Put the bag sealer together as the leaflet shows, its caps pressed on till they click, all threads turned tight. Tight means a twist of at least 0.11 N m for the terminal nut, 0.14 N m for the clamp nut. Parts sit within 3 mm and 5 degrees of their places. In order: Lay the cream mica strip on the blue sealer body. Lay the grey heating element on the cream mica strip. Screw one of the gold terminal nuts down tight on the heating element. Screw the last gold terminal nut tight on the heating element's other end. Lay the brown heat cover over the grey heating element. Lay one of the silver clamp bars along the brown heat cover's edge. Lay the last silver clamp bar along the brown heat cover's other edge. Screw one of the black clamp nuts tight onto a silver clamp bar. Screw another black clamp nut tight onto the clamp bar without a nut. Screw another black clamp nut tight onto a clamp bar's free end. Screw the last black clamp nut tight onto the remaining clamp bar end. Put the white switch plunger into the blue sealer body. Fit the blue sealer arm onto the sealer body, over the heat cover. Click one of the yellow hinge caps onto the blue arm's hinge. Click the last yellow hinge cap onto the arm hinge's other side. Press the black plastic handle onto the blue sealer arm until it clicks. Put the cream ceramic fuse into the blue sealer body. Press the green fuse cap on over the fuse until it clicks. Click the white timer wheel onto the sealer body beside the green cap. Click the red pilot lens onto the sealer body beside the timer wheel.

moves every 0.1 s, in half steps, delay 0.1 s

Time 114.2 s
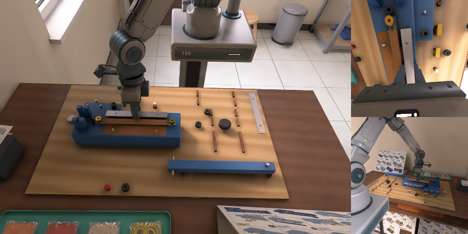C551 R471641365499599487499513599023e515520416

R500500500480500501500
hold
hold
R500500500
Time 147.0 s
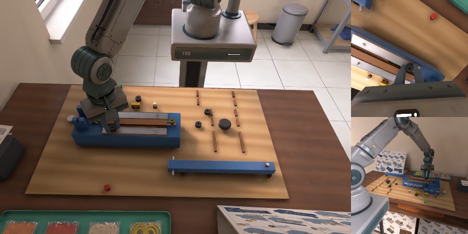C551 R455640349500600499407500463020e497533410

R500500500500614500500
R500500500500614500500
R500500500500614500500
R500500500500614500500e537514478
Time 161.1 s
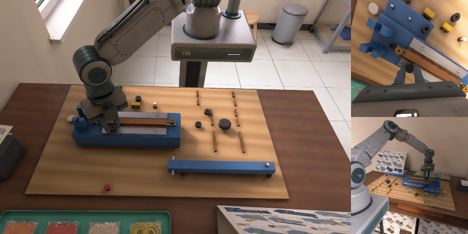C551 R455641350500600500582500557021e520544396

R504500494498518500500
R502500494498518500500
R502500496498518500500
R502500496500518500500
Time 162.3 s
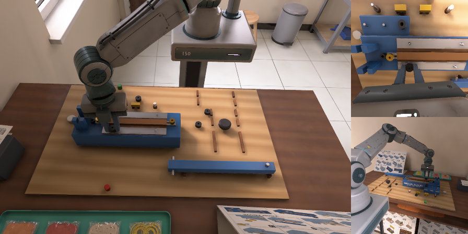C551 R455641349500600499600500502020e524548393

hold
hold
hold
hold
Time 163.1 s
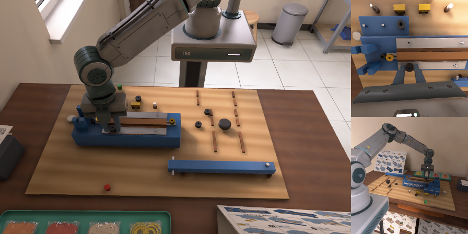C551 R455641349500600499600500506030e523548394

R500500502500502500500
R500496502
R500478500
R500462502500498500500
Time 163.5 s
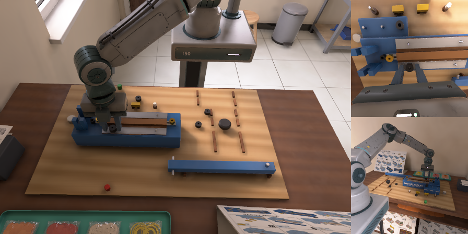C551 R455639349500600499600500506030e523547394

R502462508500486500500
R505474518500470500506
R510488535500446500500e507466520
R512496547500424500500
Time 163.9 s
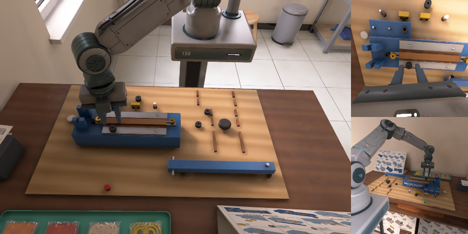C551 R456633353500600499596501527036e524540398

R515500555502410500500
R515502559502406500500
R515506561500402500500
R515508561500402500500
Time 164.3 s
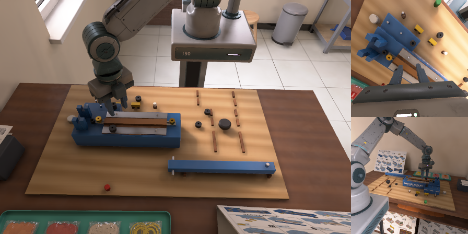C551 R459634365499600499558501581036e523530406

R515510561500402500500
R517516559502402500500
R515520559502404500500
R515526559502404500500
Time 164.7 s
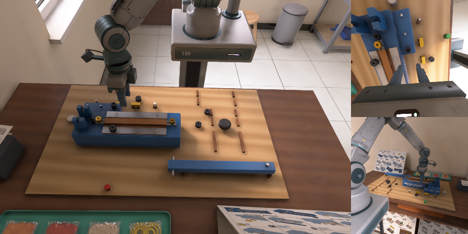C551 R462637378499600500491500600036e517521415

R513528559500404500500
R515528559500404500500e468480533
R515528557500406500500
R516528553502412500500
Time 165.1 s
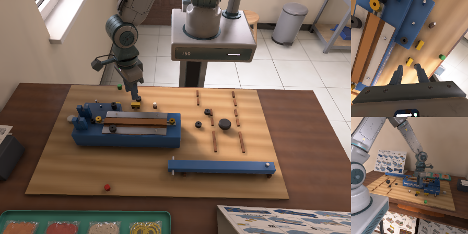C551 R465643390499600499429500571036e510516422

R510526543502430500500
R509528530500448498500
R505536516500472498500
R502542508500490500500
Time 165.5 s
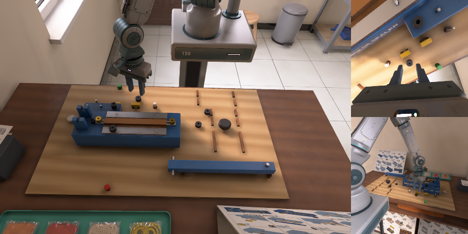C551 R466650397500600499408500538036e504516425

R500530500
hold
hold
hold
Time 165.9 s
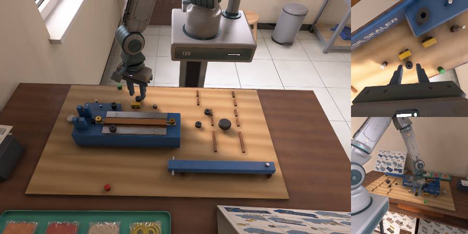C551 R467654397499600499407500537036e502518423

R500508500
R500518500
R500518500
R500514500
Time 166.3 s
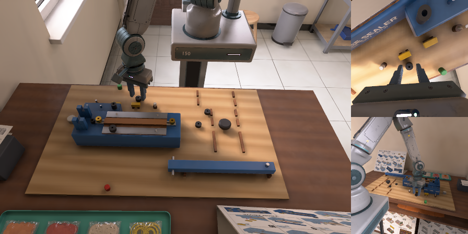C551 R466656397499600499407500537036e500520422

hold
hold
hold
R500500500500500500475
hold
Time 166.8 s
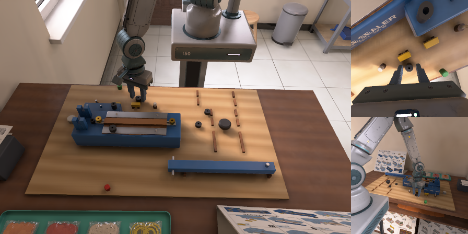C551 R467657397499600499407500537036e500520421

hold
hold
R500490500
R500472498500498500500
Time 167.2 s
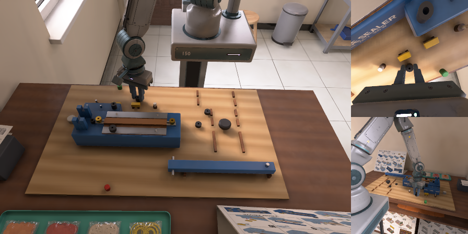C551 R466657397499600499407500537021e500520422

R498458494500486500500
R495452486500468500500
R491458476500446500500
R488470467502424500500
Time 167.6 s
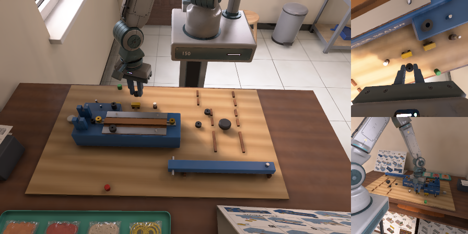C551 R466647394499600499401499516021e503515426

R486478463502412500500
R484480461500408500500
R484480461498408500500
R484480459500408500500
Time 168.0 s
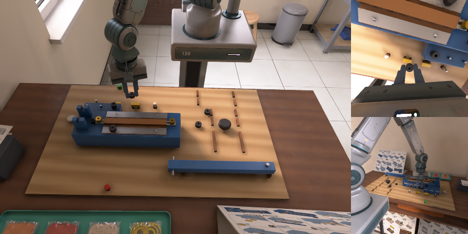C551 R463643386499600499412499452021e498515429

R484480459500408500500e480508503
R484480459500408500500
R486480461498408500500
R484480461498408500500
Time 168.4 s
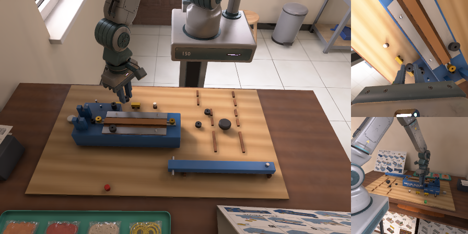C551 R460639378500600499461499408021e493517430

R484480461500408500500
R484482459500406500500
R486488461500410500500
R486494465500418500500
